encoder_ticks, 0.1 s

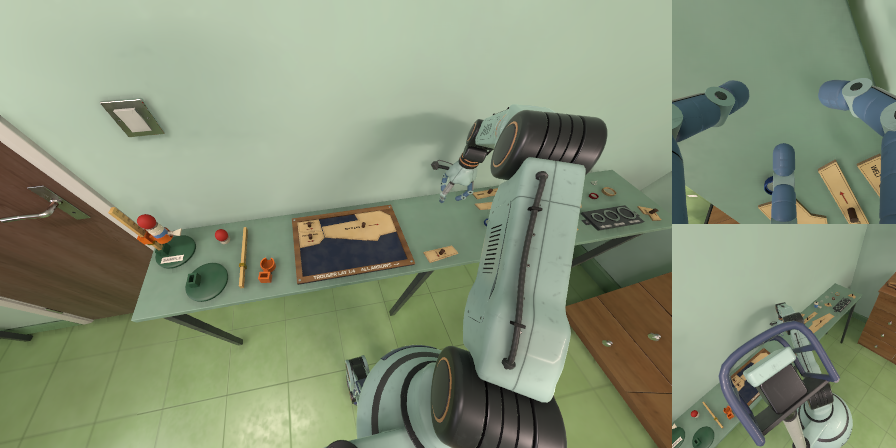R joints 30 50 69 4 56 27, 534 -316 87, 1 0 -100, 50 -87 0, 55, tips 0 -35 147, 31 18 147, -31 18 147. Torso joints 292. Base. Camera 42 199 713, 57 -10 -82, -17 -99 0
2391,2612,2829,2098,2681,2361,55,0,-35,147,31,18,147,-31,18,147,292,0,0,2048

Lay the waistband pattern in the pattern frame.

2392,2614,2827,2099,2682,2359,55,0,-36,147,31,18,147,-31,18,147,292,0,-11,2048
